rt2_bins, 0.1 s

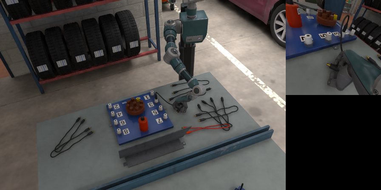R 675 -185 -22, 30 -20 -93, -55 -83 0, 14, tips 17 27 107, 17 67 107, 6 44 73, -10 40 66, -21 39 59. Base. Camera 1876 -368 1283, -73 -3 -68, 4 100 -9

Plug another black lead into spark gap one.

0 127 127 127 128 128 128 218 128 128 128 128 128 128 128 128 128 128 128 128 128 128 128 128 128 128
